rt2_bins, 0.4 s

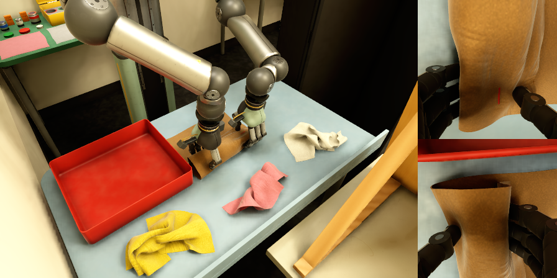R 472 -96 31, -15 -1 -99, -99 -1 15, 47, tips 0 -38 145, 23 23 147, 0 26 146, -23 30 147. L 475 72 32, -15 0 -99, -99 -1 15, 50, tips 0 37 144, 23 -33 146, 0 -30 146, -23 -28 146. Base. Camera 973 -440 714, -58 41 -70, 60 80 -2

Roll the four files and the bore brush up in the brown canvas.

0 133 128 129 127 166 129 179 128 127 128 128 126 127 128 127 128 128 128 128 132 127 130 128 167 129 165 128 128 128 128 128 128 128 129 128 128 129 128 128 128 128
